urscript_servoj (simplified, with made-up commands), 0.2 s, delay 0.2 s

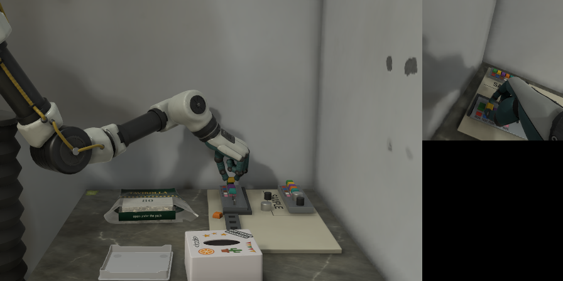R joints 28 4 78 -14 -67 55, 613 -297 61, 23 21 -95, 67 -74 -1, 5, tips 15 32 125, 16 59 125, 7 44 71, -10 40 63, -21 39 57. Torso joints 345. Camera -384 -1154 411, 72 67 -19, 68 -73 1
servoj([0.4890, 0.0653, 1.3668, -0.2386, -1.1777, 0.9566])
rq_move(242)
set_thumb([0.015, 0.032, 0.125])
set_index([0.016, 0.059, 0.125])
set_middle([0.007, 0.044, 0.071])
set_ring([-0.010, 0.040, 0.063])
set_little([-0.021, 0.039, 0.057])
set_torso([0.345])

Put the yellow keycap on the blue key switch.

servoj([0.4778, 0.0675, 1.3647, -0.2319, -1.1544, 0.9437])
rq_move(252)
set_thumb([0.015, 0.034, 0.124])
set_index([0.016, 0.056, 0.126])
set_middle([0.006, 0.044, 0.072])
set_ring([-0.010, 0.041, 0.063])
set_little([-0.022, 0.039, 0.058])
